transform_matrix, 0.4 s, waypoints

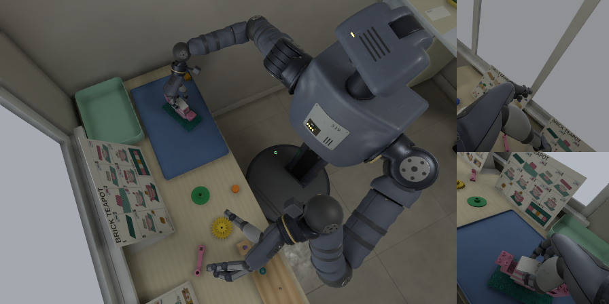R 312 -524 123, -3 24 -97, 99 10 -1, 16, tips 16 25 124, 16 67 125, 6 45 62, -10 43 56, -22 41 51. L 552 50 542, 46 -75 -48, -84 -54 4, 96, tips 15 12 123, 21 -106 124, 4 -106 125, -13 -107 122, -28 -104 102. Base. Camera 558 84 1160, -23 -27 -93, -76 65 0
right matrix: -0.095 0.995 -0.032 0.312 0.965 0.100 0.243 -0.524 0.245 -0.008 -0.969 0.123; gripper: 0.016; thumb: 0.016 0.025 0.124; index: 0.016 0.067 0.125; middle: 0.006 0.045 0.062; ring: -0.010 0.043 0.056; little: -0.022 0.041 0.051
left matrix: 0.287 -0.840 0.460 0.552 -0.385 -0.541 -0.748 0.050 0.877 0.037 -0.479 0.542; gripper: 0.096; thumb: 0.015 0.012 0.123; index: 0.021 -0.106 0.124; middle: 0.004 -0.106 0.125; ring: -0.013 -0.107 0.122; little: -0.028 -0.104 0.102
base: 0.000 0.000 0.000

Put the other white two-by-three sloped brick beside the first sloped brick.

right matrix: -0.087 0.996 -0.027 0.311 0.965 0.091 0.245 -0.525 0.247 -0.005 -0.969 0.137; gripper: 0.022; thumb: 0.016 0.021 0.124; index: 0.016 0.071 0.125; little: -0.021 0.041 0.051
